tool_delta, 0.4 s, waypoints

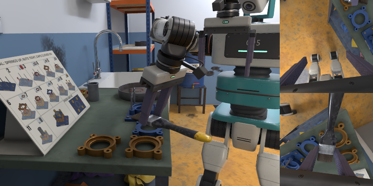R 25 241 590, -26 93 27, -70 1 -71, 50. L 267 127 691, 0 100 0, -86 0 52, 128. Base. Camera 331, -1 27 96, 100 2 0

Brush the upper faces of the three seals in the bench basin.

R498500501500500500490 L499502500500500500500 B541495379
